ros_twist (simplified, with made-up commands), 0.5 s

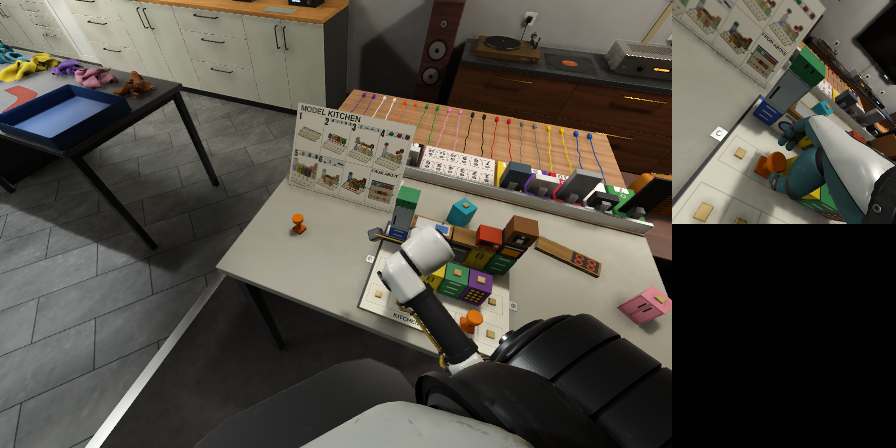R 332 -367 89, 1 -1 -100, 69 -72 1, 43, tips 15 18 124, 23 76 125, 6 76 125, -10 40 59, -22 41 54. Base. Head -24 50. Camera 59 -35 695, 58 -26 -77, -41 -91 0

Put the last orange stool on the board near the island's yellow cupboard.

twist: {linear: {x: 0.130, y: 0.099, z: 0.026}, angular: {x: 0.01, y: 0.00, z: 0.59}}
gripper: {position: 0.046}
thumb: {thumb_x: 0.000, thumb_y: -0.004, thumb_z: 0.002}
index: {index_x: 0.000, index_y: 0.002, index_z: 0.000}
middle: {middle_x: 0.002, middle_y: 0.002, middle_z: 0.000}
ring: {ring_x: 0.000, ring_y: -0.001, ring_z: 0.004}
little: {little_x: 0.001, little_y: -0.002, little_z: 0.010}
cmd_vel: {linear: {x: 0.000, y: 0.000}, angular: {z: 0.000}}
head: {pan: 0.00, tilt: 0.00}
